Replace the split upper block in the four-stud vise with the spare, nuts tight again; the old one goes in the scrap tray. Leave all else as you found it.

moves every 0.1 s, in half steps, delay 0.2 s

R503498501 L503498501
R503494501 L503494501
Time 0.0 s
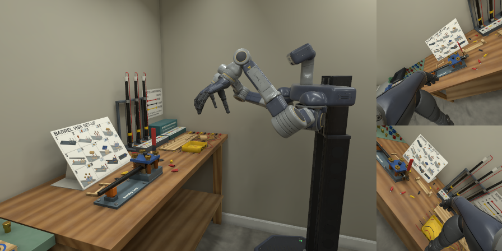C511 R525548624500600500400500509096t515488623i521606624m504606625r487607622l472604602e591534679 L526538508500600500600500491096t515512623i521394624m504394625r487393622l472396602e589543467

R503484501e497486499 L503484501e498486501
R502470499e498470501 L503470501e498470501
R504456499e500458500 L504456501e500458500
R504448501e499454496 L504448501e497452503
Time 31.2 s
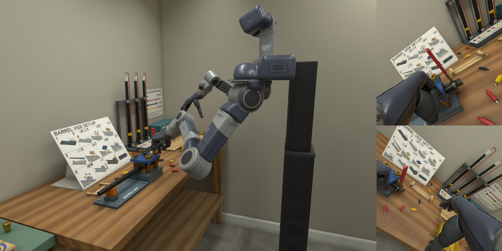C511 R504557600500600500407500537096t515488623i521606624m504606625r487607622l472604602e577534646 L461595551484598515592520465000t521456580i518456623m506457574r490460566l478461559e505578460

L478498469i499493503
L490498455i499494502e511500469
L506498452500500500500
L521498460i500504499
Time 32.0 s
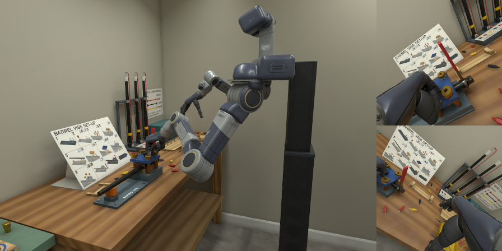C511 R504557600500600500407500537096t515488623i521606624m504606625r487607622l472604602e577534646 L457595543484597516592521466000t521456580i516446626m506457574r490460566l478461559e508578454

L511500549i500504499
L493498546
L477498534i499497501
L469500514i499494502
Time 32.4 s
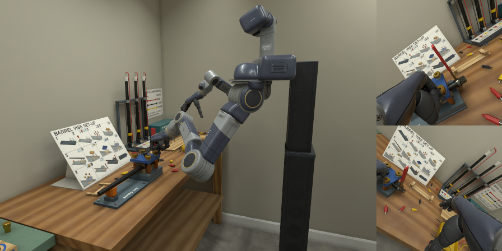C511 R504557600500600500407500537096t515488623i521606624m504606625r487607622l472604602e577534646 L461595548484597516592520465000t521456580i518459622m506457574r490460566l478461559e507579458

L468498493i498492503e486486496
L478496476i498493503
L487496460i498493503
L502498453
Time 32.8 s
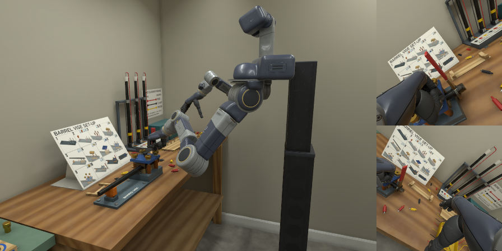C511 R504558601500600500407500537096t515488623i521606624m504606625r487607622l472604602e577534646 L456595553484598516591520465000t521456580i518457623m506457574r490460566l478461559e502576462

L520500458
L531500471i500503499
L536498489i501505499
L534498508i501506498
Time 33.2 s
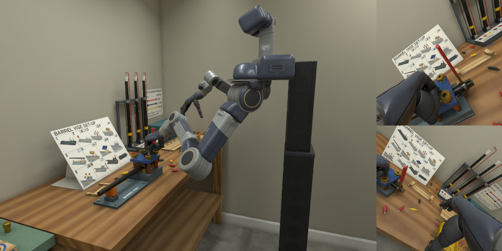C511 R504558600500600500407500537096t515488623i521606624m504606625r487607622l472604602e577534646 L455595545484597516592521466000t521456580i516444627m506457574r490460566l478461559e506578456

L525498528i501507498e486496517
L516498543i501506498
L507498556i501505498
L494498561i500502500
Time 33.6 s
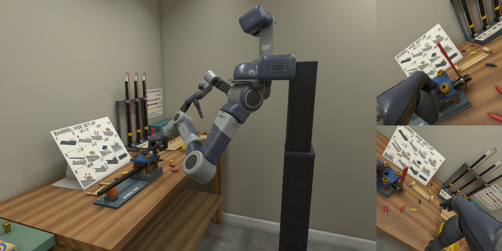C511 R504557599500600500407500537096t515488623i521606624m504606625r487607622l472604602e577534646 L459595543483598514592521467000t521456580i517449625m506457574r490460566l478461559e508579456

L471500534
L466500504i499493503
L475498481i499496502
L489496464i499495502
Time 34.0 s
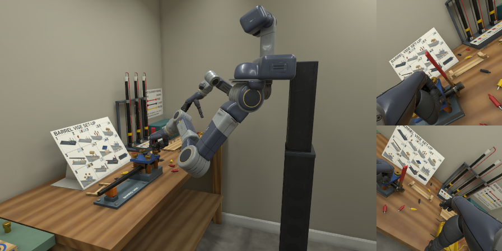C511 R504558601500600500407500537096t515488623i521606624m504606625r487607622l472604602e577534646 L458594553484598515591520465000t521456580i519459622m506457574r490460566l478461559e503577462

L499496450e515504468
L515500453i500500499
L529500466i501504498
L535498485i501507498
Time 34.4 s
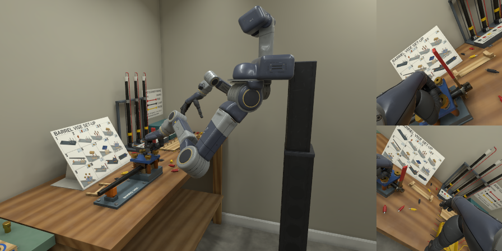C511 R504558601500600500407500537096t515488623i521606624m504606625r487607622l472604602e577534646 L454594548484597516591521465000t521456580i516446626m506457574r490460566l478461559e504577458

L535498504i501507498
L528498523i501508497
L518498538i501507497
L506500546i499500500
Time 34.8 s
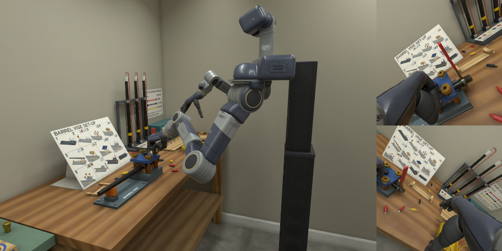C511 R504557600500600500407500537096t515488623i521606624m504606625r487607622l472604602e577534646 L459594543484597515592521466000t521456580i517449625m506457574r490460566l478461559e509579455

L486500542i499497501
L474500529i499496502e472482519
L469500508e479484507
L472500486
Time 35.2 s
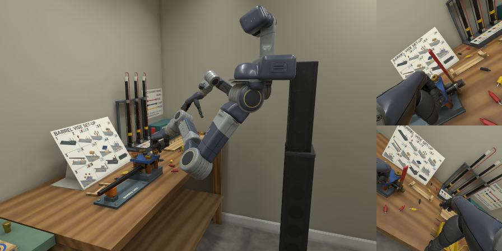C511 R504557600500600500407500537096t515488623i521606624m504606625r487607622l472604602e577534646 L460594551484597516591521465000t521456580i519462620m506457574r490460566l478461559e505578461

L480500469
L490500455
L504500444i500501500
L524500455i502510496
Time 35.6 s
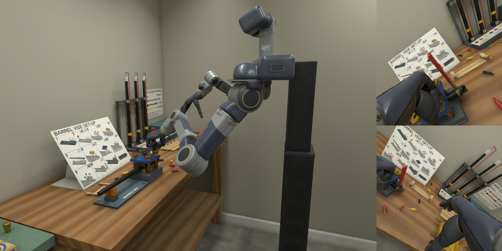C511 R504558601500600500407500537096t515488623i521606624m504606625r487607622l472604602e577534646 L455594553484597517591521464000t521456580i518456623m506457574r490460566l478461559e503576461

L538500473i502513495
L539498498i502512495
L531498518i500503499e495498510
L516500531i499495503
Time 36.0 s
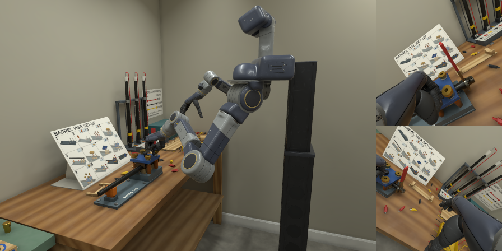C511 R503557599500600500407500537096t515488623i521606624m504606625r487607622l472604602e577534646 L457594543484597516592521466000t521456580i518456622m506457574r490460566l478461559e509579455

L501500535i499493504
L487500533i499493503
L475498527
L473498515i499494502
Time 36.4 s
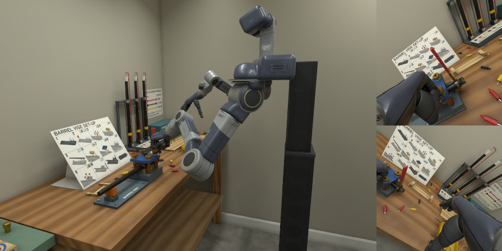C511 R504557601500600500407500537096t515488623i521606624m504606625r487607622l472604602e577534646 L461594548484597515591520465000t521456580i518459622m506457574r490460566l478461559e506579459

Li499493502
L495498497i499494502
hold
Li498494502
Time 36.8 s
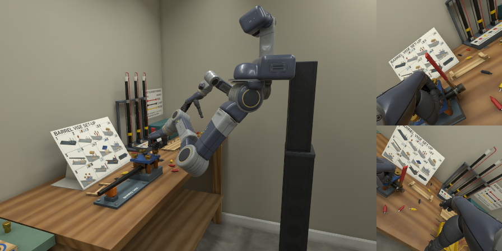C511 R504558601500600500407500537096t515488623i521606624m504606625r487607622l472604602e577534646 L458594554484598515591520465000t521457580i518456623m506457574r490460566l478461559e503577463

L495498491i498493502
L483500485
L479500473
L488500462e508500472
